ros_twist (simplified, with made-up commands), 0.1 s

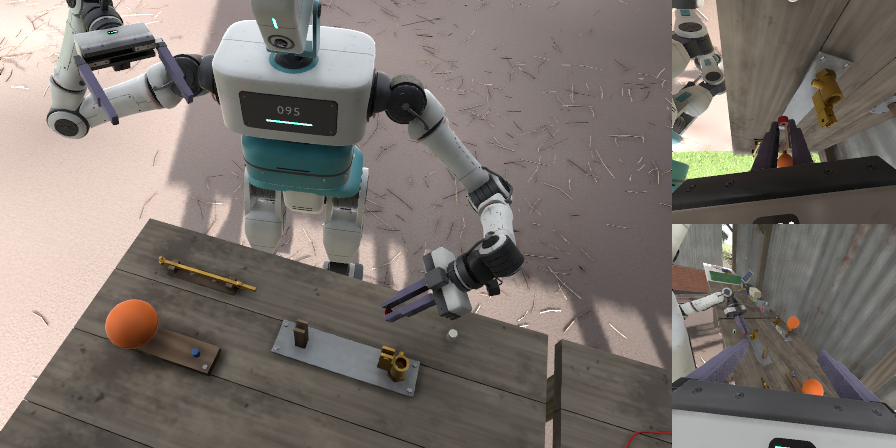R 258 -228 429, 70 64 -32, 70 -70 13, 128. L 453 261 113, 17 -66 -73, 97 25 0, 18. Base. Camera 862 163 972, -58 -4 -81, -12 99 4

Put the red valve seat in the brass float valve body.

right_twist: {linear: {x: 0.000, y: 0.000, z: 0.000}, angular: {x: 0.00, y: 0.00, z: 0.00}}
right_gripper: {position: 0.128}
left_twist: {linear: {x: 0.162, y: 0.119, z: 0.069}, angular: {x: 0.04, y: -0.01, z: -0.52}}
left_gripper: {position: 0.012}
cmd_vel: {linear: {x: 0.000, y: 0.000}, angular: {z: 0.00}}
